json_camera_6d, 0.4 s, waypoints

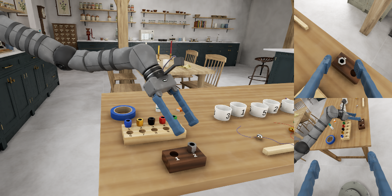R -350 -141 244, 54 45 71, 44 56 -70, 124. L 111 77 495, 50 84 -23, -69 23 -68, 60. Camera 348, 2 -94 -35
{"right": {"position": [-0.350, -0.141, 0.244], "rotation": [0.717, -0.689, -0.105, 0.441, 0.565, -0.697], "gripper": 0.124}, "left": {"position": [0.111, 0.077, 0.495], "rotation": [0.520, -0.499, -0.693, -0.692, 0.229, -0.684], "gripper": 0.060}}

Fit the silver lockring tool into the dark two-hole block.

{"right": {"position": [-0.351, -0.141, 0.244], "rotation": [0.717, -0.689, -0.105, 0.442, 0.565, -0.697], "gripper": 0.124}, "left": {"position": [0.126, 0.131, 0.498], "rotation": [0.519, -0.495, -0.697, -0.691, 0.237, -0.683], "gripper": 0.044}}
